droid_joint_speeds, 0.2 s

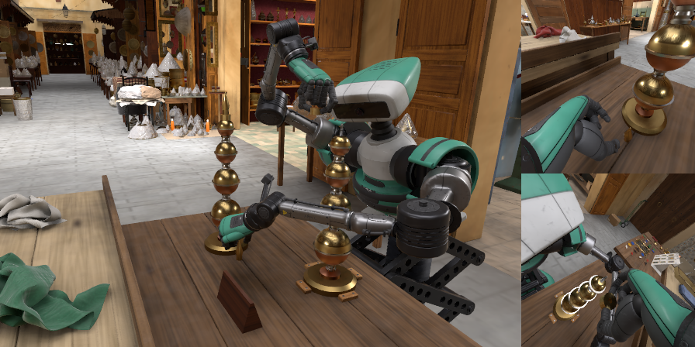R joints 137 13 -58 75 128 -98 -27, 421 62 445, 0 0 -100, -35 94 0, 14, tips 17 26 107, 17 65 108, 6 45 62, -10 43 56, -22 42 51. L joints 107 38 -91 97 94 -38 36, 586 -47 89, -29 -49 -82, -86 50 1, 21, tips 15 -21 125, 15 -72 125, 6 -43 74, -10 -40 66, -21 -39 60. Torso joints 68. Base. Camera 950 877 578, -41 -87 -29, -91 42 2

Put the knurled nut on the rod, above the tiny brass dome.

[0.17, -0.62, -0.10, -0.56, 0.01, 0.09, -0.18, 1.00, 0.000, 0.000, 0.000, 0.000, 0.000, 0.000, 0.000, 0.000, 0.000, 0.000, 0.000, 0.000, 0.000, 0.000, 0.000, 0.01, 0.00, 0.00, 0.01, 0.00, -0.01, 0.01, 0.78, 0.000, 0.000, 0.000, 0.000, 0.000, 0.000, 0.000, 0.000, 0.000, 0.000, 0.000, 0.000, 0.000, 0.000, 0.000, -0.003, 0.000, 0.000, 0.00]
